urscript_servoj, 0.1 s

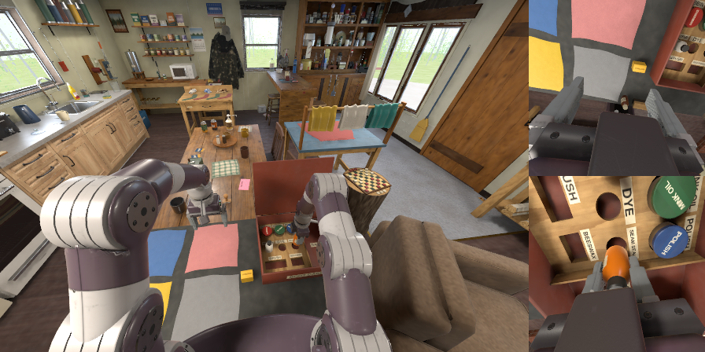R joints 7 57 5 96 1 22 -98, 483 -240 102, 0 1 -100, 100 0 0, 37. L joints -9 16 6 104 0 53 9, 433 131 357, 0 0 -100, 0 -100 0, 94. Torso joints 807. Base. Camera 28 -12 894, 77 -10 -63, -13 -99 0
servoj([0.1220, 0.9865, 0.0855, 1.6791, 0.0152, 0.3884, -1.7026]) # right
rq_move(155) # right
servoj([-0.1525, 0.2867, 0.1075, 1.8215, -0.0001, 0.9258, 0.1525]) # left
rq_move(0) # left
set_torso([0.807])
set_base([0.000, 0.000, 0.0000])

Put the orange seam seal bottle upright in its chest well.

servoj([0.1225, 0.9979, 0.0892, 1.6723, 0.0156, 0.3788, -1.7036]) # right
rq_move(165) # right
set_base([0.000, 0.000, 0.0001])
